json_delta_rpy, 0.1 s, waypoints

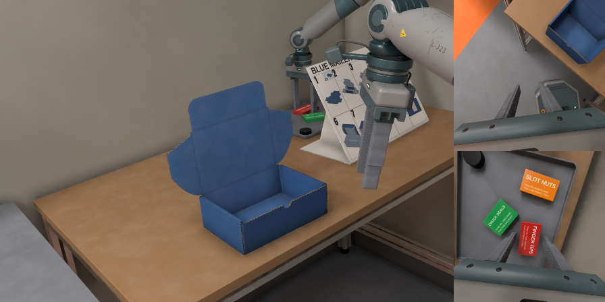R 444 -730 798, 0 1 -100, 71 -70 -1, 72. L 396 287 1014, 17 0 -98, 0 -100 0, 50. Base. Camera 532 1077 1402, 11 -92 -38, -99 -8 -10

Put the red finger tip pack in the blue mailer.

{"right": {"rotation": {"roll": -0.1, "pitch": -0.1, "yaw": 0.0}, "grip": 0.25}, "left": {"position": {"x": 0.8, "y": 0.8, "z": -0.5}, "rotation": {"roll": 0.0, "pitch": -0.2, "yaw": 0.0}}, "base": {"forward": 0.0, "left": -0.5, "turn_left": 0.0}}
